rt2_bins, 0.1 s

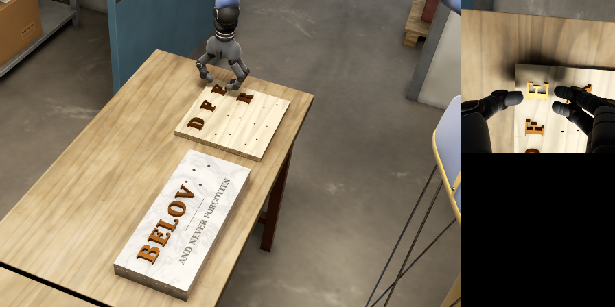R 683 -635 32, 0 0 -100, -94 33 0, 51, tips 0 -37 161, 15 36 162, -15 36 162. Base. Camera 715 916 1182, -4 -73 -69, -100 -2 8

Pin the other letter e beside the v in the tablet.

0 128 129 125 128 128 128 171 128 128 128 128 128 128 128 128 128 128 128 128
